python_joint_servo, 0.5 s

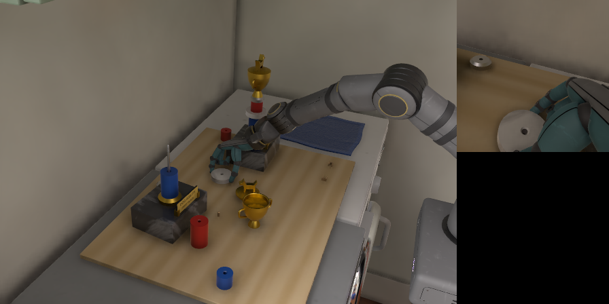R joints -7 53 -25 79 88 33 -47, 667 -6 25, 13 48 -87, 97 -26 0, 35, tips 13 4 105, 12 67 105, 6 37 56. Torso joints 534. Base. Camera 279 936 702, 31 -80 -52, -92 -38 4
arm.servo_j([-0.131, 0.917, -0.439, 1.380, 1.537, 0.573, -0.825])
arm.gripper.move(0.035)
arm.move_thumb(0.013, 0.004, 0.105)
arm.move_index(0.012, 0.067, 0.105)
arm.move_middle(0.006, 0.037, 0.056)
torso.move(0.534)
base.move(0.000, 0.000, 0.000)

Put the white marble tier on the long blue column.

arm.servo_j([-0.318, 0.767, -0.630, 1.328, 1.249, 0.658, -0.394])
arm.gripper.move(0.021)
arm.move_thumb(0.013, 0.018, 0.104)
arm.move_index(0.014, 0.055, 0.103)
arm.move_middle(0.006, 0.037, 0.053)
